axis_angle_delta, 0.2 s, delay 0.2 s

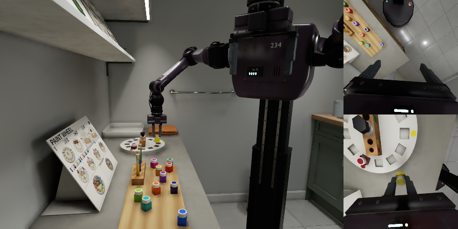R 108 -588 122, 0 0 -100, -76 65 0, 25. L 490 82 485, 0 0 -100, 0 100 0, 110. Base. Camera 999 236 470, -77 -61 -18, -63 78 1

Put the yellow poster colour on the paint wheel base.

right position: -8.3 -6.8 -1.4; rotation: -0.06 0.03 -1.00 4.2; gripper: 0.0
left position: 0.0 0.0 0.1
base: 0.0 0.0 0.0
